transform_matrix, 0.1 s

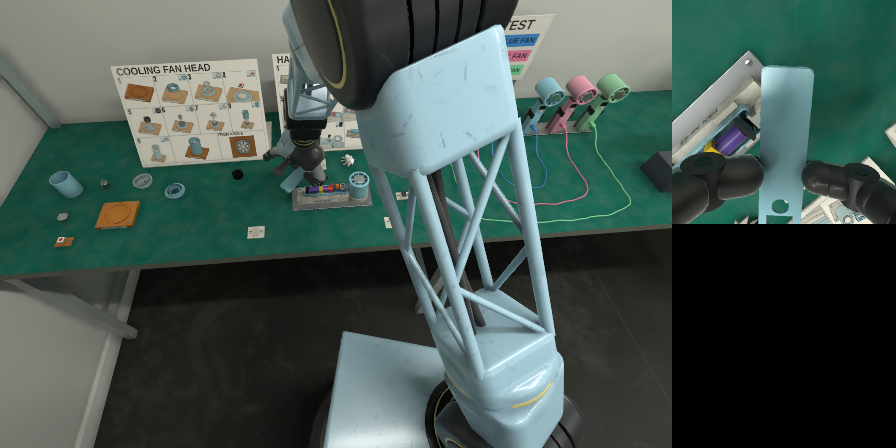R 607 428 115, 24 18 -95, 44 86 27, 24, tips 0 -26 158, 30 100 174, 0 22 160, -30 101 173. Camera 9 217 796, 54 10 -83, 18 -98 0
matrix: -0.867 0.437 0.238 0.607 0.482 0.857 0.182 0.428 -0.125 0.273 -0.954 0.115; gripper: 0.024; thumb: 0.000 -0.026 0.158; index: 0.030 0.100 0.174; middle: 0.000 0.022 0.160; ring: -0.030 0.101 0.173

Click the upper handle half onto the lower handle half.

matrix: -0.782 0.588 0.206 0.610 0.619 0.773 0.143 0.409 -0.075 0.239 -0.968 0.114; gripper: 0.009; thumb: 0.000 -0.023 0.157; middle: 0.000 0.018 0.158
